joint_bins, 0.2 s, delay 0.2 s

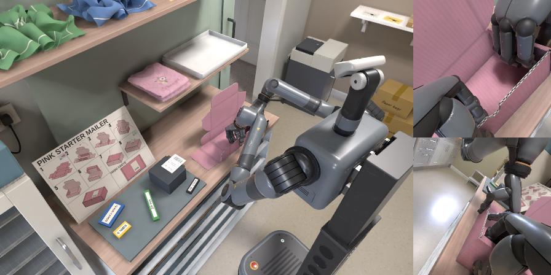R joints 25 38 -19 98 89 -86 -62, 519 -141 897, -3 17 -98, -11 98 17, 4, tips 17 36 121, 24 57 122, 6 57 122, -14 60 120. L joints 27 14 -46 108 12 -99 54, 492 -7 892, -24 1 -97, -97 5 24, 0, tips 15 -23 122, 23 -37 119, 6 -39 119, -13 -47 121. Torso joints 683. Base. Camera -211 749 1933, 55 -44 -71, -62 -78 0

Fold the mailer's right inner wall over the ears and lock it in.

126 126 133 122 136 127 121 0 128 128 128 128 127 127 128 127 128 128 128 128 128 128 128 128 128 128 128 0 128 128 128 128 128 128 128 128 128 128 128 128 128 128 128 128
